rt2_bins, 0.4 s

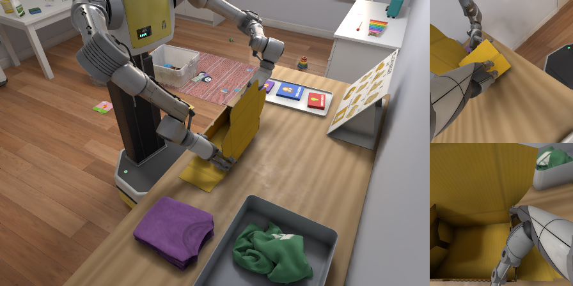R 579 -106 814, -11 75 -65, 97 -7 -25, 104, tips 6 -40 114, 27 144 116, 4 140 123, -12 144 108. L 520 214 850, 0 6 -100, -7 100 6, 39, tips 30 -105 101, 29 -155 104, 8 -164 112, -19 -155 108. Base. Camera 1130 -755 1633, -48 55 -68, 75 66 0

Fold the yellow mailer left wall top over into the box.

0 128 128 128 128 128 128 0 128 128 128 129 129 128 128 127 130 128 128 128 127 135 135 128 128 128 136 128 128 128 128 128 128 127 128 128 128 129 130 128 128 128
